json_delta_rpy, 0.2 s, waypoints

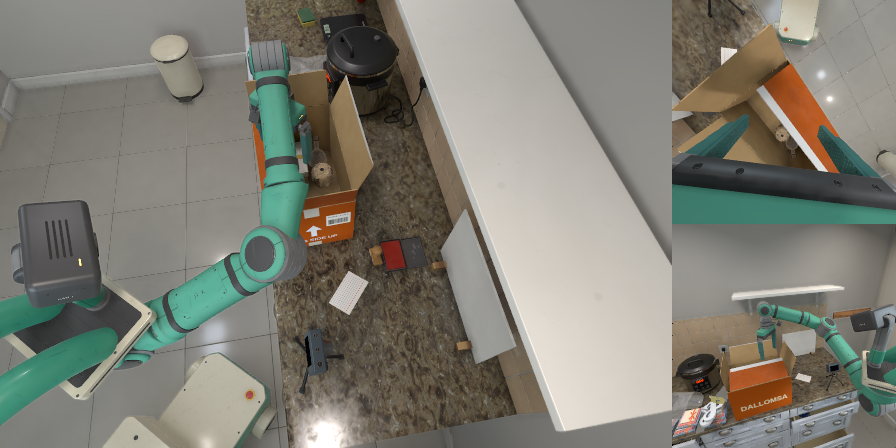R 648 -37 411, 0 0 -100, 0 100 0, 128. Camera 172 -506 1240, 38 25 -89, 54 -84 0

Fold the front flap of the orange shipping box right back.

{}
